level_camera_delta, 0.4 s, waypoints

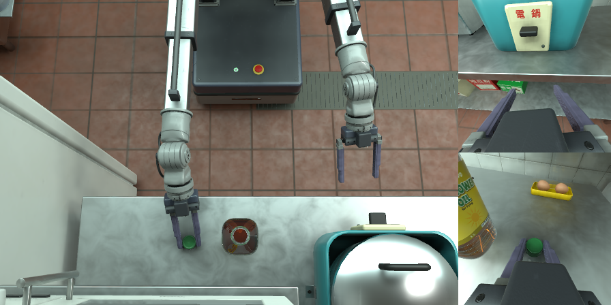R -119 1066 13, 10 57 -82, -99 -1 -13, 36. L 323 1074 185, 11 60 -79, -99 0 -14, 80. Camera 1082, -2 97 23, 100 2 0

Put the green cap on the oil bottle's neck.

R500488500493500499465 L500500500500500500500
